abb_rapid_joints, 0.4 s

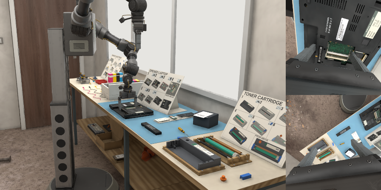R joints -13 126 17 114 -75 32 128, 389 -500 1322, 0 0 -100, 0 100 0, 110. L joints 62 -4 -118 83 -62 -25 109, 355 1 836, 0 0 -100, 93 36 0, 110. Torso joints 930. Base. Camera 258 -2147 1457, 9 97 -24, 100 -10 0
T_ROB_R: MoveAbsJ [-13.3,125.9,17.3,114.3,-74.9,31.7,128.5], vmax, fine, tool0;
T_ROB_R: g_MoveTo 110.0;
T_ROB_L: MoveAbsJ [62.4,-3.9,-117.7,83.4,-61.6,-24.6,108.8], vmax, fine, tool0;
T_ROB_L: g_MoveTo 110.0;
Set_torso [930.4];
Set_base [0.0,0.0,0.0];

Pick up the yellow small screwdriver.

T_ROB_R: MoveAbsJ [-13.4,125.9,17.3,114.3,-74.9,31.7,128.4], vmax, fine, tool0;
T_ROB_L: MoveAbsJ [65.2,-3.2,-115.2,88.8,-65.9,-24.3,113.2], vmax, fine, tool0;
